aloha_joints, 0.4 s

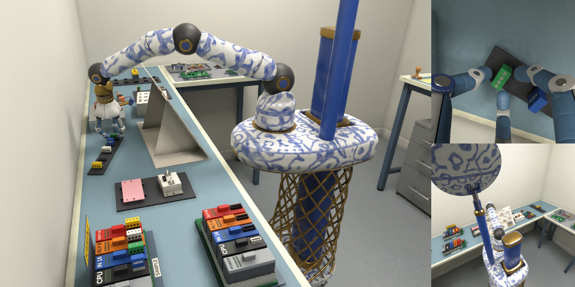R joints 7 60 -19 61 5 61 -92, 625 -223 37, -6 -19 -98, 29 93 -20, 31, tips 0 -24 147, 20 12 147, -20 12 147. Torso joints 581. Base. Camera 605 1001 578, -27 -85 -45, -95 30 0
[0.130, 1.039, -0.330, 1.060, 0.089, 1.071, -1.612, 0.22, 0.000, -0.024, 0.147, 0.020, 0.012, 0.147, -0.020, 0.012, 0.147, 0.581, 0.000, 0.000, 0.000]

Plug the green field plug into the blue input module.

[0.127, 1.048, -0.330, 1.071, 0.087, 1.048, -1.607, 0.22, 0.000, -0.025, 0.146, 0.020, 0.012, 0.146, -0.020, 0.012, 0.147, 0.581, 0.000, 0.000, 0.000]
